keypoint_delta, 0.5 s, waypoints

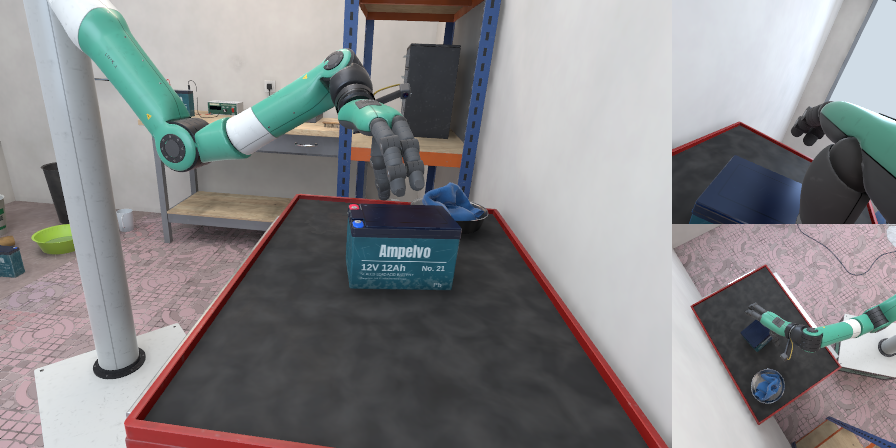R 96 175 576, 24 89 -38, 3 -40 -92, 119, tips 21 -41 133, 30 147 142, 6 146 144. Camera 301, 1 36 93, 100 -4 0

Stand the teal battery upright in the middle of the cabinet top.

R440441557538492473538461489t501506506i500501499m500503498
